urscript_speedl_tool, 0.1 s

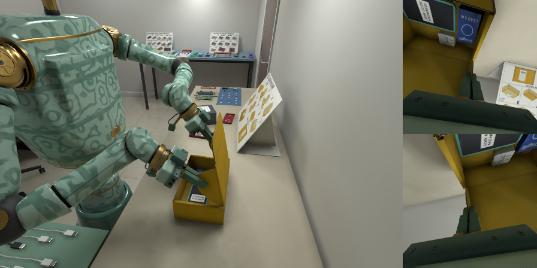R 1 411 431, 84 53 -14, 17 0 99, 2. L 40 409 642, 61 78 -11, 17 0 98, 2. Base. Camera 1416, 0 51 86, 100 1 0

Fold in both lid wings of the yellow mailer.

speedl(in_tool([0.060, 0.004, -0.019, 0.11, -0.66, 0.13]), a=5) # right
rq_move(255) # right
speedl(in_tool([0.063, 0.000, 0.000, -0.09, -0.67, -0.19]), a=5) # left
rq_move(255) # left
set_base([0.000, 0.000, 0.00])
